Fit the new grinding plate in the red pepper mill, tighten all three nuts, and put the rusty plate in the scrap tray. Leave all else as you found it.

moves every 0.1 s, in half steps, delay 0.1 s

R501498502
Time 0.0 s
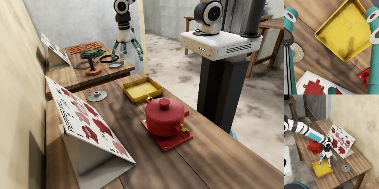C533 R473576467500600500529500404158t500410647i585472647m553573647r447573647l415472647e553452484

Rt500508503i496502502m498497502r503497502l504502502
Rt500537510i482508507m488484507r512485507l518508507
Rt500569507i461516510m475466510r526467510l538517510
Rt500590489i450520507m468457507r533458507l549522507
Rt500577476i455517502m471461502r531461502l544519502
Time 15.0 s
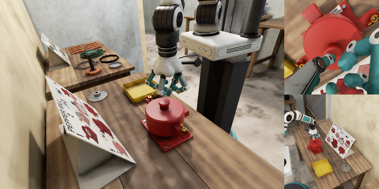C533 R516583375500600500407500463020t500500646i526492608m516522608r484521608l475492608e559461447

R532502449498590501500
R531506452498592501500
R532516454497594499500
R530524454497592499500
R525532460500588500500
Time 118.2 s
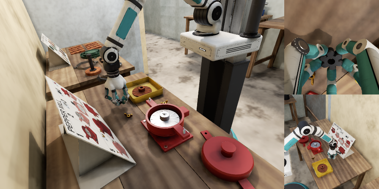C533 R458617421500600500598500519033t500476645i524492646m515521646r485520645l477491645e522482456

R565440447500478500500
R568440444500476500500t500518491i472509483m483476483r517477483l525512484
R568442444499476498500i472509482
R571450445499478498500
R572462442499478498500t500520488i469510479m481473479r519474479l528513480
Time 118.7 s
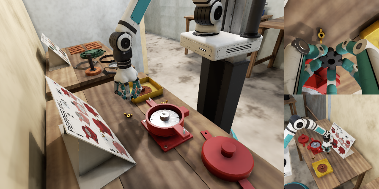C533 R476601406499600500592501539033t500476645i524492646m515521646r485520645l477491645e537470453

R577474438500476500500t500515492i474508485m485478485r516479485l523512486
R578486436500476500500i475508485r516480485l522512486
R580494435499478498500l522512487
R580496435499478498500t500516491i473509484m484477484r516478484l523512485
R576500441500478500500t500515492i475509485m485479485r515480486l522511487
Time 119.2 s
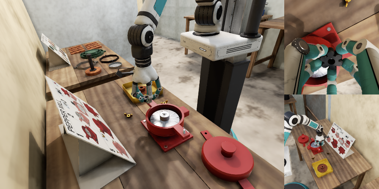C533 R497595388500600500581500558033t500476645i524492646m515520646r485521645l477492645e548466447

R564508450500482500500
R545512466499488498500
R524514484499494498500
R509510496l521512487
R503502501497498499500
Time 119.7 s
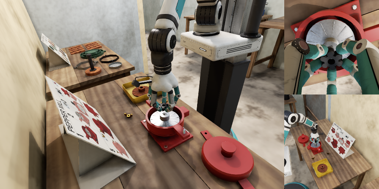C533 R511598376500600501572499569033t500477645i524492646m515521646r485521645l477492645e553468441

R501498502
hold
hold
R501500502
R501502502
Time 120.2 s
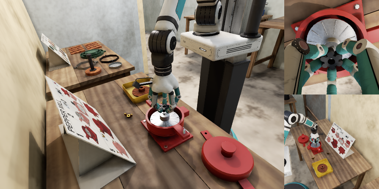C533 R512598376501600500571500570033t500477645i524492646m515521646r485521645l477492645e553468440

R501506504
R501510504
R501514504
R501512502
R501508502
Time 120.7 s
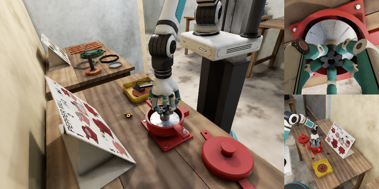C533 R512602376501600500571500570033t500477645i524492646m515521646r485521645l477492645e552469439

R501504502
hold
Rt500515492i474510484m484477484r516478484l522513486
Rt500518490i471511481m482474481r518475481l525514483
Rt500520488i468512478m480472478r520473478l528515480
Rt500521487i467512476m479471476r521472476l530516478
Rl529516479
R501498502498508501500t500520488
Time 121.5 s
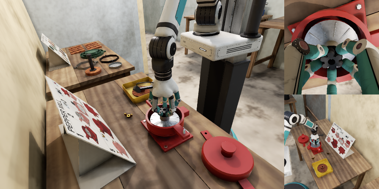C533 R512603376501600500571499570033t500477644i524492645m515521646r485521645l477492645e552470439

R501498502499546503500
R499498503501584502500t500521487m479470474r521471475l530516478
R499498503500600500500i467513475
R499498503498604501500
R499498503498604501500
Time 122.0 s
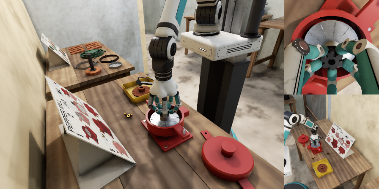C533 R512603376500600500599500515033t500478644i524492645m515521645r486521645l478492645e552470438

R501498502500604500500
R501498504500604500500i466514475m478470475r521470475
R501498504501604502500
R500498504501604502500
R500498504500604500500
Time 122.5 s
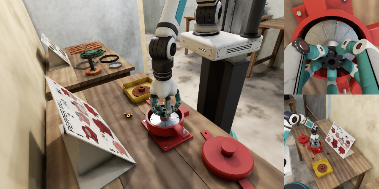C533 R512603376500600500566500425033t500478644i524492645m515521645r485521645l478492645e552470439

R501498504500604500500
R501498504501604502500
R501498504501604502500
R501498502500604500500t500520488r522470474l529517478
R501498502500604500500
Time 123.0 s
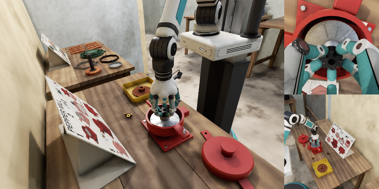C533 R511603376500600500474500404033t500477644i524492645m515521645r485521645l477492645e552470439

R501498504500604500500
R501498504500604500500
R501498502502604499500
R501498502502604499500
R501498502500604500500i467514475m478469474
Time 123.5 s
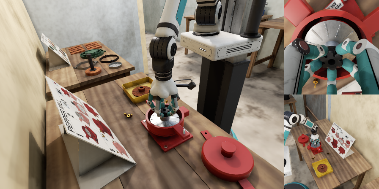C533 R511603376500600500405500469033t500477644i524492645m515521645r485521645l477492645e552470438

R501498502500604500500
R501498502500604500500
R501498502500604500500
R501498502500604500500
R501498502498604501500
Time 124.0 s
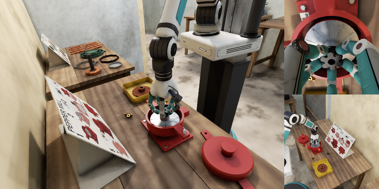C533 R511603376500600501422499563033t500477644i524492645m515521645r485521645l477492645e552471438

R501498502498604501500
R501498502499604498500
R501498502499604498500
R501498502500604500500t501519489i467515475l528518479
R501498502500576500500
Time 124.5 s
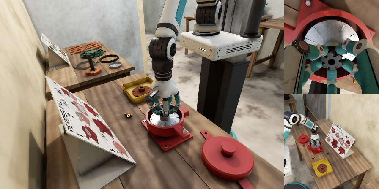C533 R512603376500600500510500599033t500477644i524492645m515521645r485521645l477492645e552471438

R501498502498534501500
Rt501516491i470514479m480472478r519473478l525517482
Rt501513494i474513483m483476482r517477483l520515487
Rt501511495i476511485m484477484r516478484l519513488
Rt500506497i488506494m492488493r508488493l509507495
R501498502500498500500t500500499i499500500m500499500r500499500l501500500
Ri500499500m501500500r501500500l500500499
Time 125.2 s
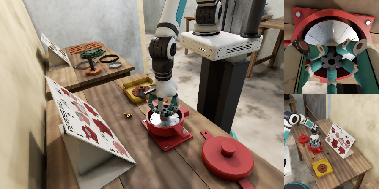C533 R512603376500600500534500594034t500477645i524493645m515521646r485521646l477492646e552470438

Rt500500499i500500499r500500499l500500499
Rt500500499i500500499m500500499r500500499l500501499
R501498502498498501500t500499500i501500500r500500499l499500500
R501498504498470501500t500494501i505499500m503503500r498503500l495499500
R501498504500430500500t500492502i506498501m504504501r496504501l492499501
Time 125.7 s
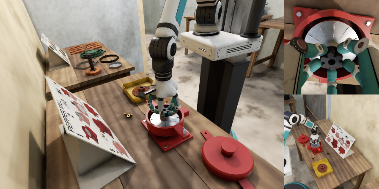C533 R511603376500600500530500595039t500475644i527492646m517524646r483523645l475491645e552470438

R501498502500406500500m503504501r496505501l492499501
R501498502500398500500t500496501r498502501l496499501
R501498504500396500500
R501498504500396500500
R501498502500396500500
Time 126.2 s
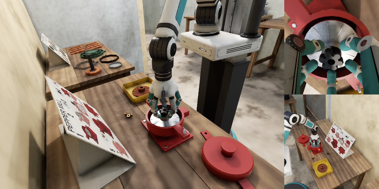C533 R511603376500600500443500582051t500467646i532490646m520527647r480528647l467489647e552470438

R501498502500396500500
R501498502500396500500
R501498504500396500500
R501496504500396500500
R501496502500396500500
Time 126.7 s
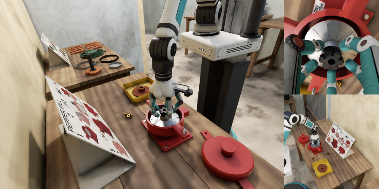C533 R511603376500600500400500497051t500467646i532490646m520527647r480527647l467489647e552470438

R501498502500396500500
R501498502500398500500
R501498502500398500500
R501498502500396500500
R503498503500396500500
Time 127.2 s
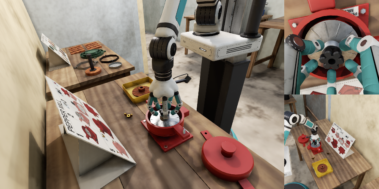C533 R511603376500600500447500415051t500467646i532490646m520527647r480527647l467489647e552470438

R503498503500396500500
R501498502500396500500
R501498502500396500500
R501498502500396500500
R501498504500396500500
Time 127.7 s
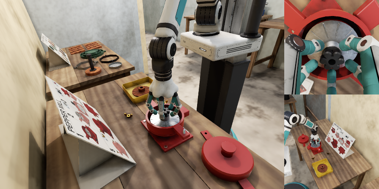C533 R511603376500600500543500410051t500467646i532490646m520527647r480527647l467489647e552470438

R501498504500396500500
R501496502500396500500
R501496502500398500500
R503498501500398500500
R503498501498396501500
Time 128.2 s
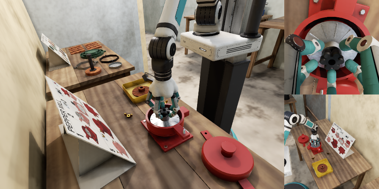C533 R511603376500600500599500486051t500467646i532490646m520527647r480527647l467489647e552471438

R501498502498412501500
R500498504500454500500
R501498504500486500500
hold
hold
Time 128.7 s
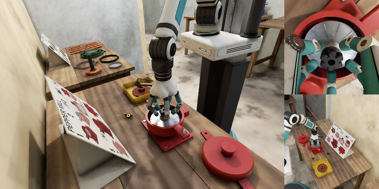C533 R511603376500600500593500537051t500467646i532490646m520527647r480527647l467489647e552470438

R501498502500502500500t500502500i498500500m498498500r502498500l503501500
R501498502500504500500t500506500i495501500m497496500r503496500l506502500
Rt500504500i491502500r503496500l509503500
Rt500504500i496501500m497496500r503496500l505502500
R501498504500502500500t500504500i496501500m497496500r503496500l505502500
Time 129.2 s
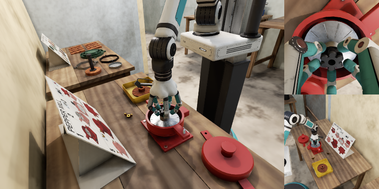C533 R511603376500600500594500535042t500471646i527491647m517524647r483524647l473491647e552471438

R501498504500510500500t500504500i497501500m497496500r501498500l500500499
R501498504500544500500t500502499i496502498m497496498r503495497l506502497
R501498502500582500500t500509495i486505493m491488492r510486492l517505492
R501498502500600500500t500514492i479508488m486482487r514480487l525508487
R501496502500602500500t500517490i475509484m483478483r517476483l529509482
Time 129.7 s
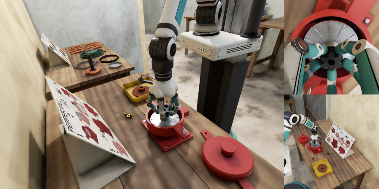C533 R512603376501600500600499493035t500476645i523492646m516520646r485522646l475492646e552471438

R499496503501604502500t500522487i469512477m478474477r520470476l535511475
R499496503501604502500t500522487i469513477m477473476r521469475l536511474
R501494502500604500500i470514477m476472475r520468474l537511474
R501494502500604500500t500521487m476473475
R499494503500604500500i471515478m476473476
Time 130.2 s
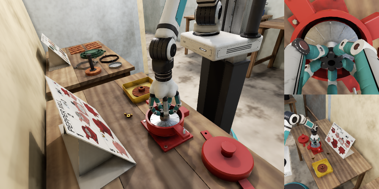C533 R512604376500600500548500413033t500478644i520491644m516519645r486522646l476492646e552471438

R499494503500604500500l536511474
R499494503500604500500
R499494503500604500500i472516478m476474476r519467475l536511475
R499494503500604500500
R499494503500604500500
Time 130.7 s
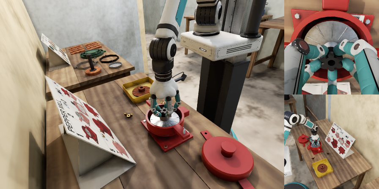C533 R512604376500600500453500412033t500477644i520491644m516519645r486522646l476492646e552471438

R499494503500604500500
R499494503500604500500
R500494504500604500500i472517478m475475476r519467474
R500494504500604500500
R500494504500604500500
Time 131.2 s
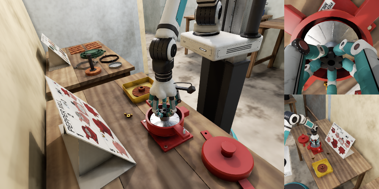C533 R512604376500600500400500491033t500477644i520491644m515520645r485522646l476492646e552471438

R500494504500604500500t500520488i473517479l536511474
R501494504500604500500
R501494504498604501500
R501494504498604501500i474517479r519468475l536512474
R501494504500604500500
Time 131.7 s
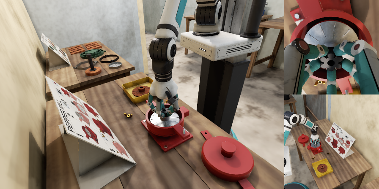C533 R511604376500600500438500579033t500477644i520492644m514520645r484521646l476491646e552471438

R501494504500604500500
R501494504500604500500
R501494504498602501500
R501494504498572501500
R503494503500530500500i474518480l536513474
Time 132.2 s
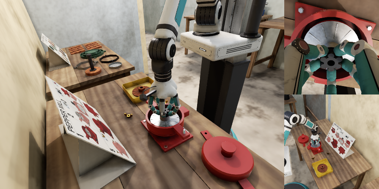C533 R511604376500600500528500596033t500477644i520492644m514520645r484521646l476491646e552471438

Rt500519489i475518481r519468476l535513475
Rt500518490i477517482m477475478r518469477l534513477
Ri475513482m479475479r518471478l533512478
Rt500508496i489507493m489488492r509485492l516506492
R503494501501498502500t500500499i500501500m500499500r501500500l501500500
Rt500499500i501500500m500501500r500501500l500500499
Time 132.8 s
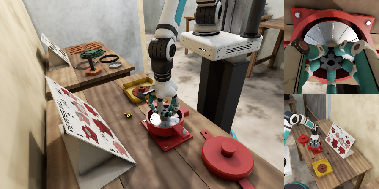C533 R511604376501600500535500594034t500477645i520492645m514520645r483522646l475491646e552471438

Rl500500499
R501496504498498501500t500500499i500500499m500500499r500500499l500500499
R501496504500494500500t500499499i501500499m500501499r499500499l499500500
R501496504500466500500t500495500i506499500m503504499r497503499l495499500
R503498501500426500500t500492501i510498501m504505500r496504500l494499500
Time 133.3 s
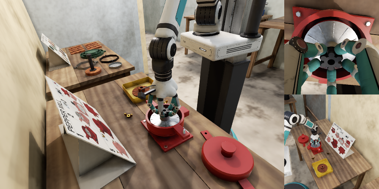C533 R511603376500600500529500596040t500474644i523491645m516523645r482524646l473490646e552471438

R501498504500404500500t500491502m503504501r498503501
R501498504500398500500t500496501i505499501m502502501l498500500
R501498502500396500500t500499501i502500501m501501501
R501498502500396500500
R501498502499396498500
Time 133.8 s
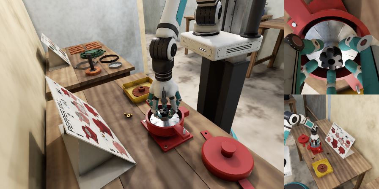C533 R511603376500600500441500581052t500466646i532489646m520527646r480527647l468489646e552471438

R501498502499396498500
R501498502500396500500
R501498504500396500500
R501498504500398500500
R501496502500398500500
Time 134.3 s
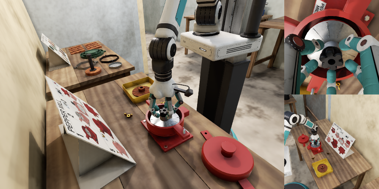C533 R511604376500600500400500495052t500466646i532489646m520527646r480527647l468490646e552471438

R501496502500396500500
R501498502500396500500
R501498502500396500500
R501498502500396500500
R503498503500396500500
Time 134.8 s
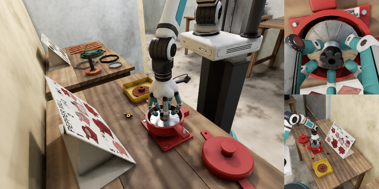C533 R511603376500600501449500414052t500466646i532489646m520527646r480527647l468490646e552471438

R503498503500396500500
R501498502500396500500
R501498502500396500500
R501498504500398500500
R501496504500398500500
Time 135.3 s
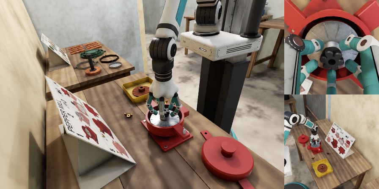C533 R511604376500600500545500411052t500466646i532489646m520527646r480527647l468490646e552471438

R501496502500396500500
R501498502500396500500
R501498502500396500500
R501498502500396500500
R501498504500396500500
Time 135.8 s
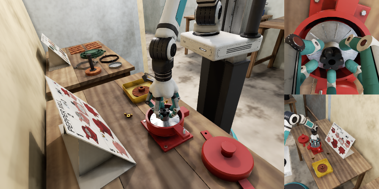C533 R511603376500600500599500488052t500466646i532489646m520527646r480527647l468490646e552471438

R501498504500416500500
R501498502500458500500
hold
hold
Rt500501500i499500500m500499500r501499500
R503496503498502501500t500505500i496502500m497496500r503496500l504501500
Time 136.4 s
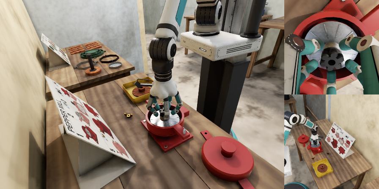C533 R511604376500600501593500536051t500466646i532489646m520527646r480527647l468490646e552471438

Rt500508500i492503500m495494500l507502500
R501498502500502500500t500505500i496502500m497496500r503496500l509503500
Rt500505500i495501500m497496500r503496500l504501500
R501498504500510500500t500504500i496501500m498497500r503496500l499500500
R501498504500546500500t500510495i485505493m491488493r509487493l514504493
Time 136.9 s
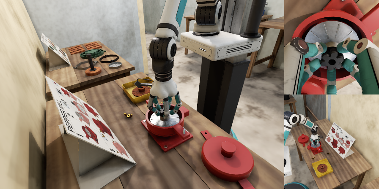C533 R511603376500600500594500534039t500473647i526492647m516522647r483523647l473492647e552471438

R501498504500582500500t500518490i476508485m485480485r515479485l526508485
R501498502500598500500i478507486r515478484l526508485
R501496502500604500500t500520489i477507485m483480484r516476482l528509483
R501496502500604500500t500522487i473508482m480477481r517472479l532510479
R501496502500604500500t500523486i472509481m479477480r518471478l533510478
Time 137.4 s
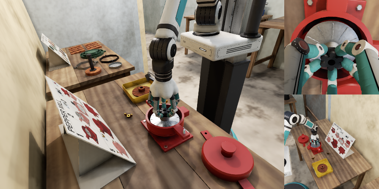C533 R512604376500600500589500455033t500475646i521493645m515518645r486522646l475493645e552471438

R501496502500604500500r517471478l533509478
R501494502500604500500t500523486m478478480r517470477
R501494502500604500500
R501494502500604500500
R499494503500604500500i472508481m477480480r517469477l534509477
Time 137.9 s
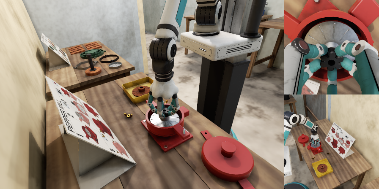C533 R512604376500600500511500401032t500476645i521494644m515516644r486522646l475492645e552471438

R499494503500604500500
R499494503500604500500m476481480
R499494503500604500500
R499494503498604501500
R499494503498604501500i473507482m476482481r517469476l535509477
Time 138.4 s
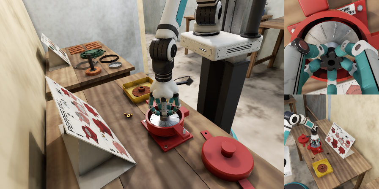C533 R512604376500600501423500437032t500476645i521494644m515516644r485521646l475492645e552471438

R500494504500604500500
R500494504500604500500
R500494504500604500500
R500494504498604501500
R500494504498604501500t500524485m475483481r517468475
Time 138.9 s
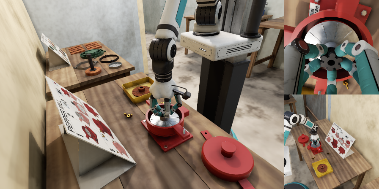C533 R511604376500600500405500530032t500476645i521494644m515517644r485521646l475492645e552471438

R501494504500604500500
R501494504500604500500i474506483l534510477
R501494504500604500500
R502494506500604500500
R501494504501604502500i474504484m476483482r518469476
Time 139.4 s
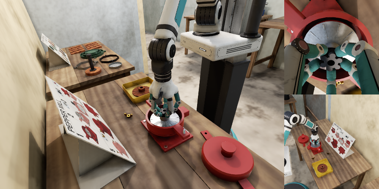C533 R511604376501600500473500596032t500476645i520494644m514517644r484521646l475491646e551471438

R501494504501602502500
R503494503500572500500
R503494503500530500500
Ri475503484m475484482r518469475l534511477
R503494503501500502500
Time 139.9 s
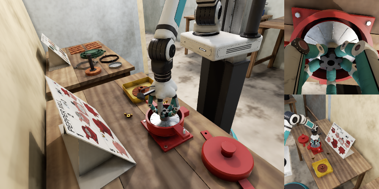C533 R511604376501600500535500594032t500476645i520494644m514517644r484521646l474491646e551471438

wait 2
R503494503500498500500t500522487i478504487m479483484r518471478l532510480
Rt500510495i489501495m491492494r508485492l516505493
Rt500499500i499500500m499500500r500499500l501500500
Ri500499500m500501500r500501500l499500500
R503496501500496500500i500500499
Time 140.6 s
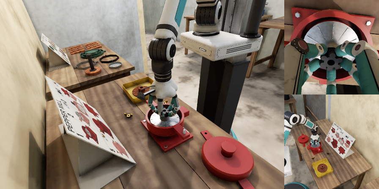C533 R511604376500600500534500594034t500474646i521494645m515518645r483521646l474491646e552471438

R503496501500488500500t500500499i500500499m499501499r500500499l500500499
R501498504500454500500t500499499i501499499m500501499r499501499l499500499
R501498504500418500500t500495500i505497500m503506500r497504500l495499500
R501498502500402500500t500494501i508495501m504508501l494499501
R503498501498396501500t500493501i509495502
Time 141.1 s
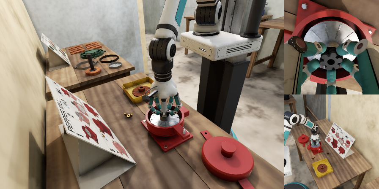C533 R511604376500600500501500600040t500471645i525494645m516520645r482524646l471490646e552471438

R501498502498396501500t500497500m502504501l499500500
R501496504500396500500i502499501r500501500
R501498504500396500500t500501500m501501501l501500500
R501498502500396500500
R501498502500396500500
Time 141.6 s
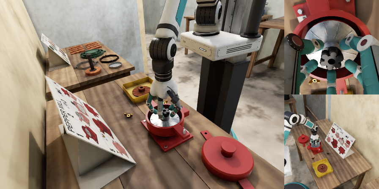C533 R511604376500600500417500555051t500466646i533489647m519527646r480527646l468489646e552471438

R501498502500396500500
R501498504500398500500
R501496502500398500500
R501496502500396500500
R501498502500396500500
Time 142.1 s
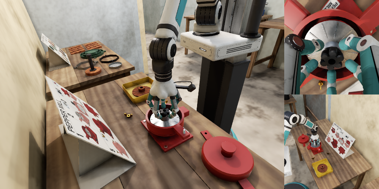C533 R511604376500600500408500461052t500466646i532489647m520528647r480527646l468489647e552471438

R501498504500396500500
R501498504500396500500
R501498502500396500500
R501498502500396500500
R503498501500396500500
